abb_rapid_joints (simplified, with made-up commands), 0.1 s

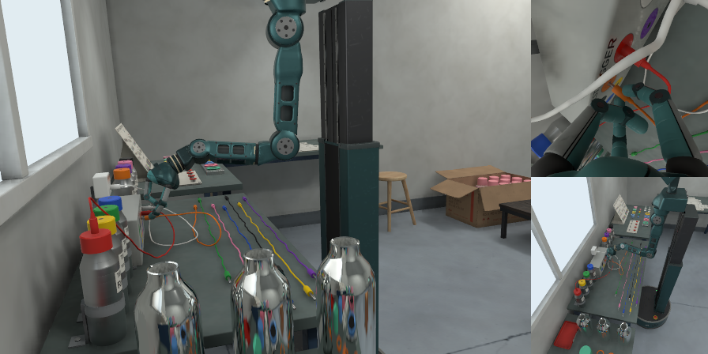R joints 12 -3 99 30 -33 163, 520 -16 100, 45 22 -86, -89 13 -44, 21, tips 0 30 107, 12 7 152, -12 7 152. Torso joints 763. Base. Camera 497 1277 447, -25 -95 -20, -96 26 -5
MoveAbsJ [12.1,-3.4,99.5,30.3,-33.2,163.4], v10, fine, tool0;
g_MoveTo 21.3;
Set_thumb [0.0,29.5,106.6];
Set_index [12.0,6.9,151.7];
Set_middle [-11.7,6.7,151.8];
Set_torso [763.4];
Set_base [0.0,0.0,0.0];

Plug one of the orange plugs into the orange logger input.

MoveAbsJ [11.6,-3.0,99.2,28.9,-32.8,165.0], v60, fine, tool0;
g_MoveTo 6.0;
Set_thumb [0.0,29.4,106.1];
Set_index [-4.5,-1.8,141.4];
Set_middle [5.2,-2.2,141.6];
Set_base [0.1,0.0,0.0];
